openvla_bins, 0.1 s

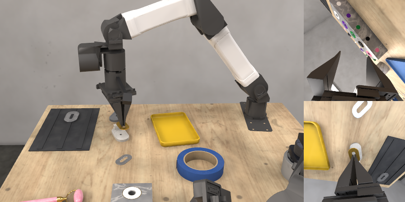R -81 58 948, -1 89 45, -90 19 -39, 3. L 53 199 485, -84 24 48, 2 91 -42, 75. Camera 504, 0 -91 -42

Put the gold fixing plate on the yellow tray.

138 124 129 128 119 124 12 128 128 128 128 128 128 255
